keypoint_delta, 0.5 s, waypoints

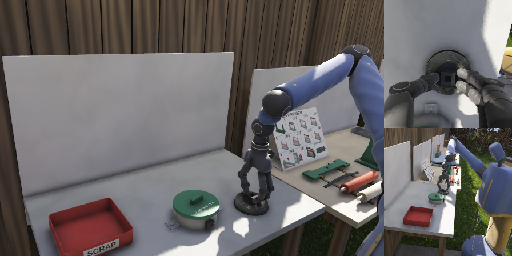R 261 601 973, 0 100 0, 57 0 -82, 38, tips 0 -31 177, 15 30 178, -15 30 178. Base. Camera 652, 2 35 94, 100 -6 0

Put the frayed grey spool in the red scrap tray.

R500500500515500479484500521t500523493i500481495m500481495
